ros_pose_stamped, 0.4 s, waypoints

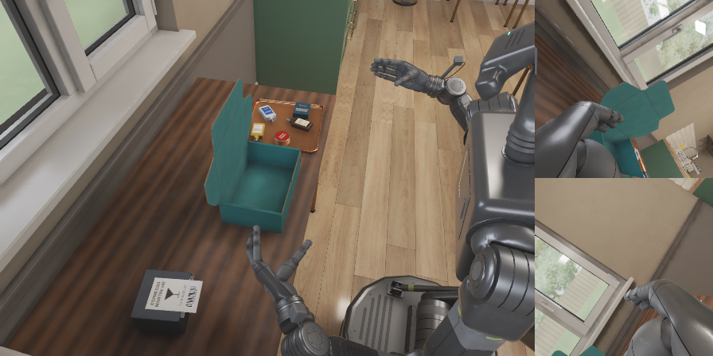R 320 -489 960, 73 66 17, 66 -75 9, 96, tips 15 -12 123, 21 106 124, 4 106 125, -13 107 122, -28 104 102. L 457 174 907, 1 -99 13, -100 0 3, 96, tips 15 12 123, 21 -106 124, 4 -106 125, -13 -107 122, -28 -104 102. Base. Camera 325 619 1590, 23 -65 -73, -95 -32 -2
right_pose: {position: {x: 0.3195, y: -0.4892, z: 0.9598}, orientation: {x: -0.588, y: -0.258, z: -0.727, w: 0.242}}
right_gripper: {position: 0.0960}
right_thumb: {thumb_x: 0.0149, thumb_y: -0.0120, thumb_z: 0.1231}
right_index: {index_x: 0.0211, index_y: 0.1056, index_z: 0.1242}
right_middle: {middle_x: 0.0039, middle_y: 0.1063, middle_z: 0.1253}
right_ring: {ring_x: -0.0126, ring_y: 0.1067, ring_z: 0.1216}
right_little: {little_x: -0.0282, little_y: 0.1043, little_z: 0.1022}
left_pose: {position: {x: 0.4570, y: 0.1736, z: 0.9071}, orientation: {x: 0.474, y: -0.457, z: 0.526, w: 0.538}}
left_gripper: {position: 0.0960}
left_thumb: {thumb_x: 0.0150, thumb_y: 0.0120, thumb_z: 0.1231}
left_index: {index_x: 0.0211, index_y: -0.1056, index_z: 0.1242}
left_middle: {middle_x: 0.0040, middle_y: -0.1062, middle_z: 0.1253}
left_ring: {ring_x: -0.0126, ring_y: -0.1069, ring_z: 0.1215}
left_little: {little_x: -0.0281, little_y: -0.1044, little_z: 0.1022}
base: {forward: 0.0000, left: 0.0000, turn_left: 0.000}

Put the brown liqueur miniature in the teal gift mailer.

right_pose: {position: {x: 0.3196, y: -0.4921, z: 0.9581}, orientation: {x: -0.588, y: -0.258, z: -0.727, w: 0.242}}
left_pose: {position: {x: 0.4576, y: 0.1707, z: 0.9078}, orientation: {x: 0.475, y: -0.457, z: 0.526, w: 0.538}}
base: {forward: -0.0007, left: -0.1068, turn_left: 0.051}
